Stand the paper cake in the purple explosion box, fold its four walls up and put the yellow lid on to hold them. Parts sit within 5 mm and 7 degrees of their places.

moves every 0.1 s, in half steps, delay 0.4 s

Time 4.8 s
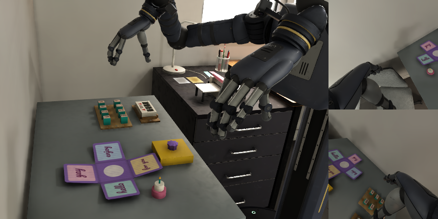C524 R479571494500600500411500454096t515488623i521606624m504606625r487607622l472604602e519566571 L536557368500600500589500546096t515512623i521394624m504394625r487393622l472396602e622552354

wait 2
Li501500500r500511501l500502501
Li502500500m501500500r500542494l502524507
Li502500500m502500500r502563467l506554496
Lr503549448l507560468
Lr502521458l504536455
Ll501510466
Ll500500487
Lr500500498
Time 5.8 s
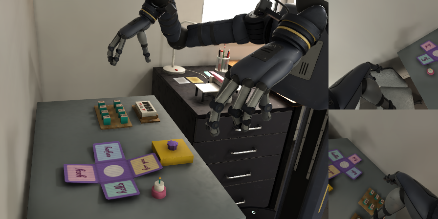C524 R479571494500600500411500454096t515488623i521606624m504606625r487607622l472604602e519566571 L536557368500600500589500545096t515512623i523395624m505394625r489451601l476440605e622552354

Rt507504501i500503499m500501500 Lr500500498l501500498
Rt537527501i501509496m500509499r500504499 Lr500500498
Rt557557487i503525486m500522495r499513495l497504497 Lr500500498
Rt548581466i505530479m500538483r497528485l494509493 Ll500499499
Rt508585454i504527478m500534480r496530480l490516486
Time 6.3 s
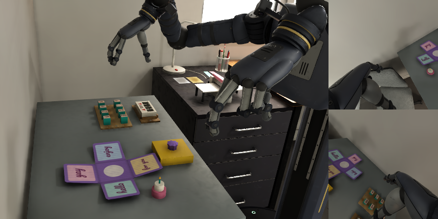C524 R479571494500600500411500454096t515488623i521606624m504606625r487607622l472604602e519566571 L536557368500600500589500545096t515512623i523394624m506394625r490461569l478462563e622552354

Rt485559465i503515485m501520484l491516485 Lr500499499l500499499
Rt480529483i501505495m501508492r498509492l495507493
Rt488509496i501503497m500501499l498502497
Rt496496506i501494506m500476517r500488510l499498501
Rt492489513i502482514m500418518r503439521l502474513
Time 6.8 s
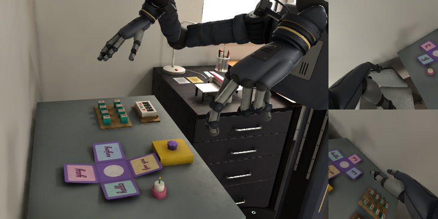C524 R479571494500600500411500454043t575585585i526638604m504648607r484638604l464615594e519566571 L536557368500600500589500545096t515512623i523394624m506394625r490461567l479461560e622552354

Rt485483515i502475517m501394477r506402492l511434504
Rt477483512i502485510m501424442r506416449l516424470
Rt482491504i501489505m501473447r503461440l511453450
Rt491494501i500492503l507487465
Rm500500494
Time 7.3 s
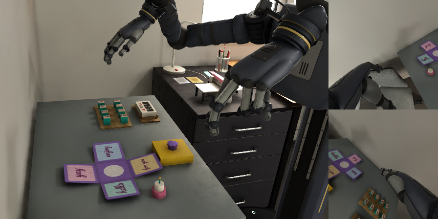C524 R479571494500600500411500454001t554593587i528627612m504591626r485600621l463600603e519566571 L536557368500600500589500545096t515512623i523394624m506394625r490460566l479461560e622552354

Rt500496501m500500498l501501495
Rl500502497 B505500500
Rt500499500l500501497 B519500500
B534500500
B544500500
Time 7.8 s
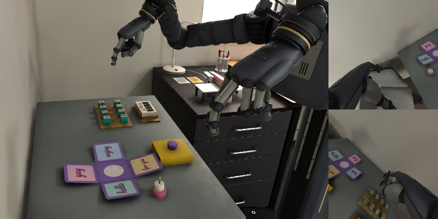C524 R479571494500600500411500454000t533580594i529610621m506540565r490538559l478536559e519566571 L536557368500600500589500545096t515512623i523394624m506394625r490460566l479461560e622552354

B545500500
B537500500
B521500500
hold
hold
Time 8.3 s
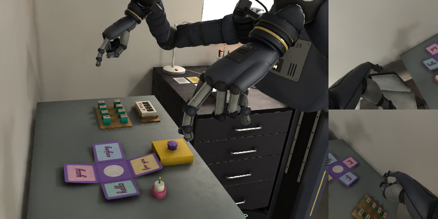C524 R465571487500600500411500454000t533578594i529610621m506540564r490538559l478537555e509566565 L523557361500600500589500546096t515512623i523394624m506394625r490460566l479461560e611552348

hold
hold
hold
hold
hold
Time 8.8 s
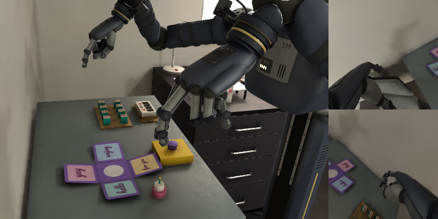C524 R459570484500600500411500454000t533578594i529610621m506540564r490538559l478537555e499566560 L517557358500600500589500545096t515512623i523394624m506394625r490460566l479461560e602552343

L504500505t500499500i500502501m500501500
L498518517500506500500t500491501i500512501m500509500
L490540533500512500500t500488501i500514501m500512500
L487558552500518500500t500486501i501511500m500512500
L487572568500522500500t500489500i501510500m500512500
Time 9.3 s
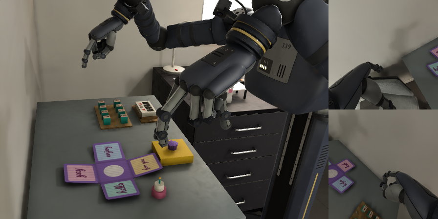C524 R459571484500600500411500454000t533578594i529610621m506540564r490538559l478537555e499566561 L516557358500600500589500546096t515512623i523394624m506394625r490460566l479461560e602552343

L487580575500526500500t500489500i500511500m500512500
L485584577500526500500t500487500i500511500m500512500
L483584576500526500500t500498500i500499500m501500500
L484584578500526500500t500489499i500503499m500504499r500500498l500500499
L485584579500526500500t500499500i500504500m500504500r500500499
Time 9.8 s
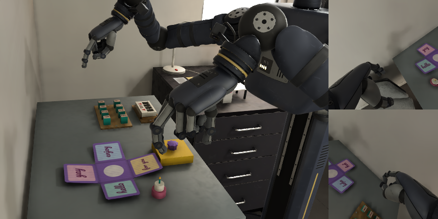C524 R459571484500600500411500454000t533578594i529610621m506540564r490538559l478537555e499566561 L514571370500600500595500532067t515494624i524414626m506411625r490460566l479461560e601557344

L485584577500526500500t500497500i500505500
L486580574500526500500t500499500i500501500m500501500r500500501e483538521
L487576568501524502500t501484498i499507499m500506499r500500499l501500499e481534522
L490560556501518502500t500499500i500501500m500502500r500500501l501500501
L492542539500512500500l500500501
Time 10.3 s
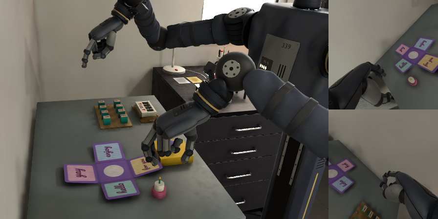C524 R459571484500600500411500454000t533578594i529610621m506540564r490538559l478537555e499566561 L509594391500600499600500508047t515484624i524422625m506421625r490460565l478461559e597569349

L496520518500506500500r500500501
L499506506
hold
hold
hold
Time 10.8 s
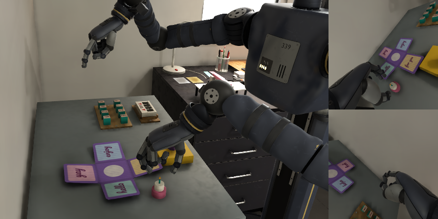C524 R459571484500600500411500454000t533578594i529610621m506540564r490538559l478537555e499566561 L506610406500600499600500491041t515481624i524425625m506424625r490460566l479461560e592578354

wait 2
L498516501t500494500i500505500m500505500
L498532501
L498540501i500505500m500505500
L497538500t500493499i500504499m500503499r500500499l501500499
L497536500t500501500i500501500m501500500l501500500
L500530500t500501500m500500501
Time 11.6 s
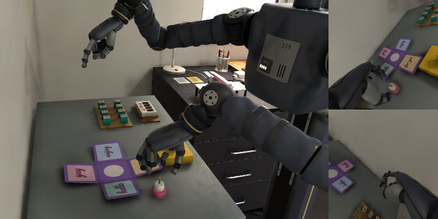C524 R459571484500600500411500454000t533578594i529610621m506540564r490538559l478537555e499566561 L506611406500600500600500491041t515481624i524425625m506425625r490460566l478461560e592579354

hold
L500506500m500501500
L500500500
hold
hold
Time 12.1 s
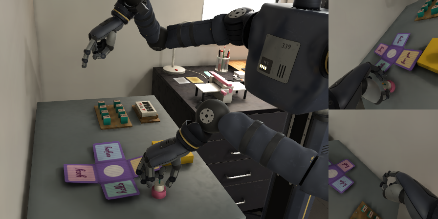C524 R459571484500600500411500454000t533578594i529610621m506540564r490538559l478537555e499566561 L505621406500600500600500491031t515476624i524430625m507429625r490460566l479461559e594583356

hold
Lt500496500i500505500m500505500
hold
Lt500496500i500505500m500505500
Lt500496500i500505500m500505500
Li500505500m500505500
Lt500501500i500506500m500505500
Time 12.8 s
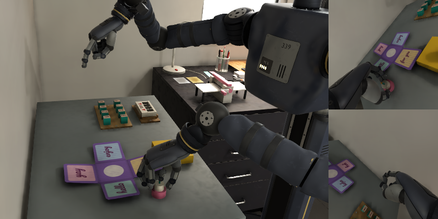C524 R459571484500600500411500454000t533578594i529610621m506540564r490538559l478537555e499566561 L506622406500600500600500491029t515475624i524431625m507432625r490460566l479461560e594584356

Lt500497499i500502499m500501499
Lt501491498i499502499m500502499r500499498l500500498
Lm500501499r500500497
Li499503499m500503499r500500497l500500497
Li499504499r500500497
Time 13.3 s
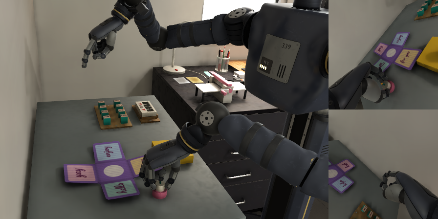C524 R459571484500600500411500454000t533578594i529610621m506540564r490538559l478537555e499566561 L506621406500600500600500491019t515473625i524439626m507439626r490460566l479461560e594584356

Lr500500497l501499498
Lr500500497l501499498
L500486500
L500462500i500504499r500499498l500500498
L489442506500502500500
L472436519500504500500
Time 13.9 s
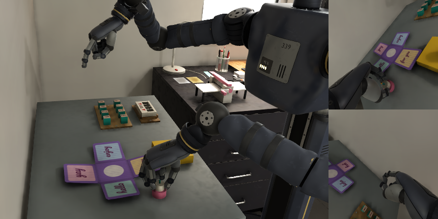C524 R459571484500600500411500454000t533578594i529610621m506540564r490538559l478537555e499566561 L506622406500600500600500491017t515471624i523438626m507438626r490460561l479460556e594584356

L446448538500508500500r499499499l500499499
L423472554500514500500
L407490563500516500500e410486553
L404498566500516500500e412484559
L416506559500514500500
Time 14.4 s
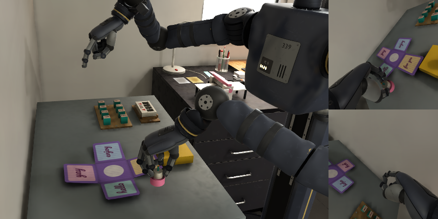C524 R459571484500600500411500454000t533578594i529610621m506540564r490538559l478537555e499566561 L503611408500600500599500489017t515471624i524438626m507438626r490459559l479460553e589580356

L432520547500510503500
L455532530500506503500
L480542513
L497538502
L502520499
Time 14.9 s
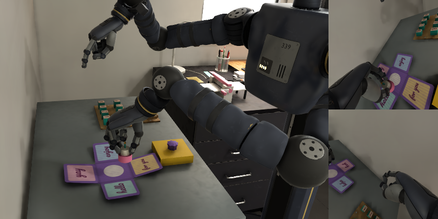C524 R459571484500600500411500454000t533578594i529610621m506540564r490538559l478537555e499566561 L480608424501600500597499476017t515471624i524438626m507438626r490458558l478459553e567577370

hold
hold
hold
hold
hold
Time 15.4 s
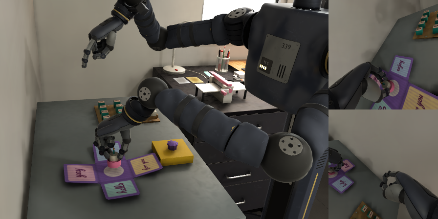C524 R459571484500600500411500454000t533578594i529610621m506540564r490538559l478537555e499566560 L474616428500600499596500473017t515471624i524438626m507438626r490458558l478459553e563580376

hold
L500510500
L500520500
L500524500
L502522499
hold
L500504500
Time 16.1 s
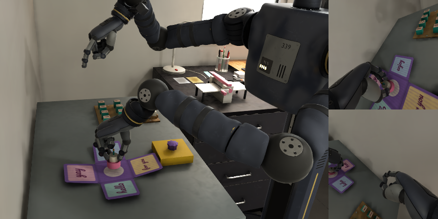C524 R459571484500600500411500454000t533578594i529610621m506540564r490538559l478537555e499566560 L474617428500600500596500473017t515471624i524438626m507438626r490458558l478459553e564580376

hold
hold
R502508499500494500500 Lt500495499i499503499
R502516496500488500500 Lt500498500i500501500m500501500
R502524496500482497500 Lt500501500i500499500m500499500
R502530496500476497500 L500498500t500502500i500498500m500498500
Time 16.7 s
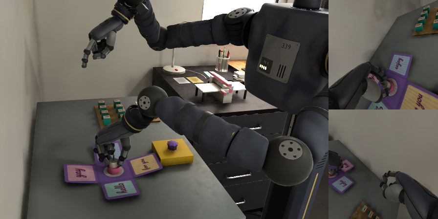C524 R459571484500600500411500454000t533578594i529610621m506540564r490538559l478537555e499566560 L474621428500600500596500473017t515471624i524438626m507438626r490458558l478459553e564582377

R501536494500472497500 L500488500t500503500i500496500m500496500
R502538493500472497500 L500474500t500504500i500495500m500495500
R504538492500472497500 L502462499t500511500i500488500m500487500r500500502l500502502
R504538492500470497500 L503454500t500511500i500487500m500486500l500501504
R502538493499470496500 L509450506r500501506
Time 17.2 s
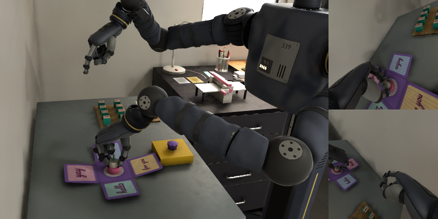C524 R459576483501600500418501443000t533578594i529610621m506540564r490538559l478537555e501568563 L474621427500600500596500473020t515472624i524437626m507437626r490458558l478459553e564582377

R501538492499470496500 L518452511l500500503
R501538492500470497500 L536472521500498500500r500501505e506490488
R504538492500470497500 L550490530500494500500r500500502l501500502
R504538492500470497500 L558502534502492499500r500500501
R504538492500470497500 L561504537502492499500
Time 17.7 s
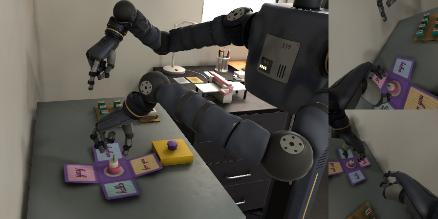C524 R460586481504600501436504423000t533578594i529610621m506540564r490538559l478537555e504572565 L475611428499600500596500474047t515484625i524422626m507421626r490459561l478460556e563578375

R502538493500472497500 L561504537500492500500l500501501
R502536493500472497500 L559504535499494498500
R501532494500470497500 L561506534499494498500
R501530494500470497500 L561504534500494500500
R502534493500476497500 L559506535500494500500
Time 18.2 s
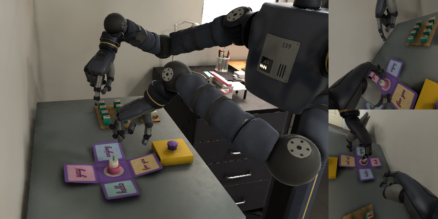C524 R461596479506600504460506408000t533578594i529610621m506540564r490538559l478537555e504575563 L488607436499600500598501478050t515486624i524421626m507420626r490460566l479460559e566579373

R504540495500482497500 L557504535499494498500l501500500e499512508
R502552496499488498500 L551504531500494497500e497510510
R500558497500496500500 L542502526500494500500e498510511
R500552500 L533502520500496500500
R500538500 L522502513
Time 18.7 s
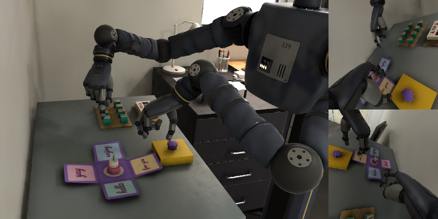C524 R461606478508600506485507401000t533578594i529610621m506540564r490538559l478537555e504578559 L504609445499600500599501485050t515486624i524421626m507420626r490460566l478461559e569585374

R502520499 L512502506
hold
hold
hold
hold
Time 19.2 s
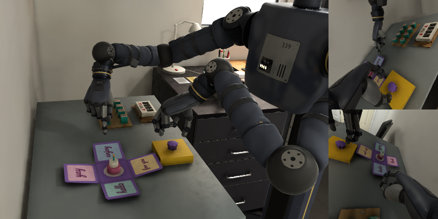C524 R461619477508599506490507401000t533578594i529610621m506540564r490538559l478537555e506583558 L515609451499600500599501489050t515486624i524421626m507420626r490460566l479461559e568587377

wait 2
L501516502t500497499i499503499m499502499
L501534502t501487498i499507499m499507498r500500499l500500499
L500540500t500496500i500503500m500503500r500500501l500500501
L500538500t501488498i500507499m500507499r500500498l500500499
L500536500500498500500t500504501i500498500m500499501r500500501l500500501
L500530500
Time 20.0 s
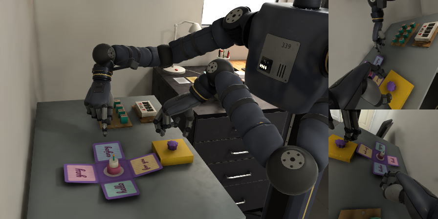C524 R461620477508599506490507401000t533578594i529610621m506540564r490538559l478537555e506583558 L515610451499600500599501489050t515486624i524421626m507420626r490460566l479461559e569588377

L500518500i500496501r500500501
Lm500499500
Lt500503500
Lt500504500
Lt500498500i500504500m500504500
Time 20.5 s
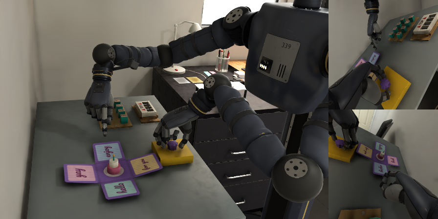C524 R461620477508599506490507401000t533578594i529610621m506540564r490538559l478537555e506583558 L515621452500600500599500490038t515479624i523425625m506425625r490460566l478461560e573592377

L502502499t500496500i500505500m500505500
Lm500505500
Lt500496500i500506500m500505500
Lt500497500i500505500m500505500
Lt500497500i500506500m500505500
Lt500497500i500506500m500505500
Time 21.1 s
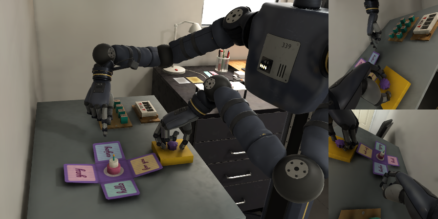C524 R461620477508599506490507401000t533578594i529610621m506540564r490538559l478537555e506583558 L515621452499600500599501490037t515479624i523427626m506428625r490460566l478461560e573592377

Lt500497500i500506499m500505500
Lt500497500i500506500m500505500
Lt500496500i500506500m500501500
Lt500498500i500501500m500501500
Lt500492498i499501498m500503498r500500498l501500498
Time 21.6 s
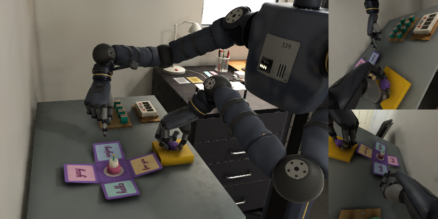C524 R461620477508599506490507401000t533578594i529610621m506540564r490538559l478537555e506583558 L515621452499600500599501490024t515475624i524434626m506436625r490460566l478461560e573592377

Lt501487496i499504497m500506497r500500497l501500497
L500502500t501485496i499506498m500507497r500500497
Lt501487497i499507499r500500497l501500497
Lr500500497
L500498500r500500497l501499498
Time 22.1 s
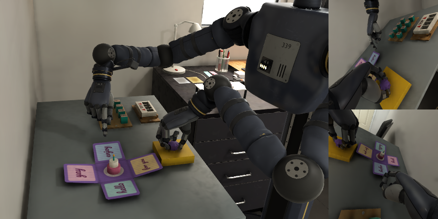C524 R461619477508599506490507401000t533578594i529610621m506540564r490538559l478537555e506583558 L515620452499600500599501489021t515474624i524437626m506438625r490460566l479461559e573592377

L500480500i499506498r500500497l500500498
L499458498
L494440489r500499497l500500498e478468491
L485436474503500500500
R500500500 L470452450512500503500
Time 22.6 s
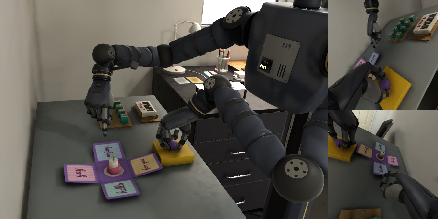C524 R461620477508599506490507401000t533578594i529610621m506540564r490538559l478537555e506583558 L515621452500600500599500490019t515472624i524438625m506439625r490460561l479461555e573592377

L459474430523498507500r500499499l500499499
L451488416527496509500
L447492410527496509500
L445494408527498509500r499499499l500499499
L445496408527498509500
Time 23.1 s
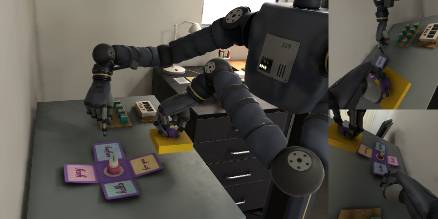C524 R461620477508599506490507401000t533578594i529610621m506540564r490538559l478537555e506583558 L511607446499600503599502489019t515472624i524438625m506439625r490459557l479460552e571586373

L448498412526496508500
L451502416523496507500
L452512424515498506500e513492488
L455520431
L464520447
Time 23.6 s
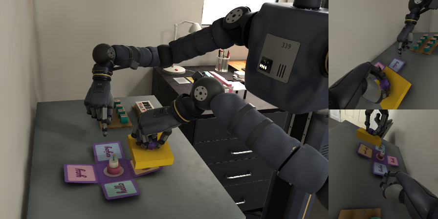C524 R461620477508599506490507401000t533578594i529610621m506540564r490538559l478537555e506583558 L497605424490595528599512494019t515472624i524438625m506439625r490458556l478459551e587585361

L477518463
L488510481
hold
L501500502
hold
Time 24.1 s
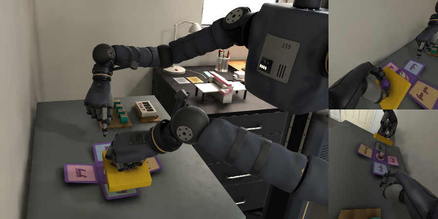C524 R461620477508599506490507401000t533578594i529610621m506540564r490538559l478537555e506583558 L485608405487591539599516497019t515472624i524438625m506439625r490458556l478459551e589584358

hold
hold
hold
hold
hold
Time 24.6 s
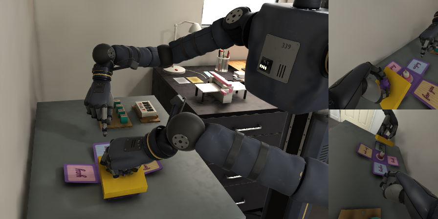C524 R461620477508599506490507401000t533578594i529610621m506540564r490538559l478537555e506583558 L483609402486591539599516497019t515472624i524438625m506439625r490458556l478459551e589584359

R500518500 L497516500503502500500
R503534500 L497532500
R503534500 L497532502
R500522497 L498522504
R501512494 L497512510
R504506492 L497506515
R504502492 L495500516
R504498492 L495500514
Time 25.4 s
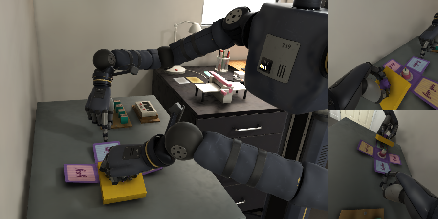C524 R461625477508599506490507401000t533578594i529610621m506540564r490538559l478537555e507585558 L483614402487591540599516496019t515472624i524438625m506439625r490458556l478459551e589586360

R502492493501500502500
R502488496504500502500 L500498503
R502484496507500502500 L500494503
R502480496507500502500i500501500 L499490506497500500500
R502476493507500502500 L496486508
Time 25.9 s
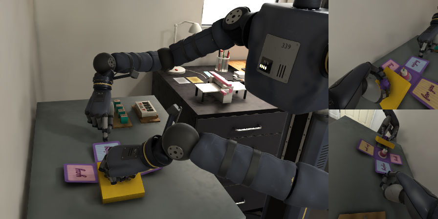C524 R462626475508599506490507401000t533578594i529609621m506540564r490538559l478537555e507586557 L482616406487591540599516496019t515472624i524438625m506439625r490458556l478459551e588587361

R504474492507500502500 L496482511496500498500
R503472488507500502500i500502500 L497478512496500498500
R505470484508500501500 L495476516494500499500
R505468481510500503500i501502499 L495476519493500498500
R509466478511500504500i501503499 L493476523493500498500
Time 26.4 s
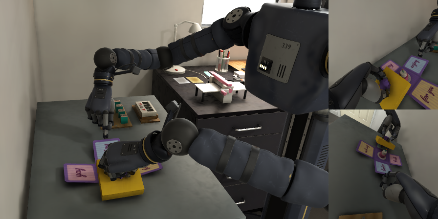C524 R462622474506599512490512401000t533578594i528609622m506540564r490538559l478537555e505584555 L481614407487591538599516496019t515472624i524438625m506439625r490458556l478459551e587586362

R511466474514500505500 L492478526493500498500
R510468470512500503500 L491480527493500498500
R509476468i501503498 L492482526
R510486470497500500500 L493486523
R511492469490500497500 L493488520
